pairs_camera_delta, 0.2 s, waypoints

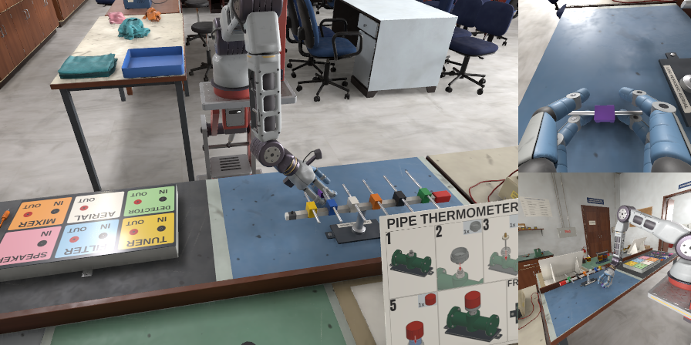R 202 55 1116, 72 46 51, 18 59 -79, 42, tips 18 -29 147, 18 29 147, -18 27 146, -18 -27 146. Base. Camera 681, 0 -81 -59

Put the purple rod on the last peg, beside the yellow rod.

position x=-2 y=-1 z=-1 rotation rx=+0.0 ry=+0.4 rz=-0.6 grip=-10 thumb thumb_x=+0 thumb_y=+7 thumb_z=+0 index index_x=+0 index_y=-6 index_z=+0 middle middle_x=+0 middle_y=-5 middle_z=+1 ring ring_x=+0 ring_y=+5 ring_z=+1 | base forward=+0 left=+0 turn_left=+0.0
